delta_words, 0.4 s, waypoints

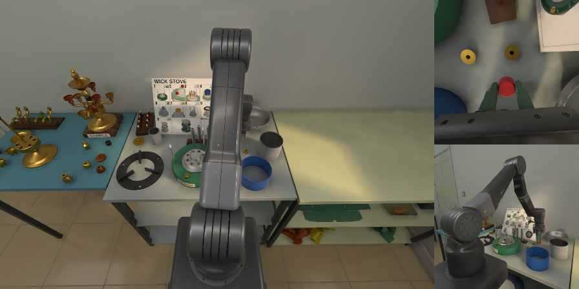R 118 738 698, 0 100 0, 15 0 99, 31. Base. Head 0 48. Camera 1575, 0 75 67, 100 0 0

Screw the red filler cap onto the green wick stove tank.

R left 70 up 38 near 63 ccw 13 close 3 B500499500 E500499
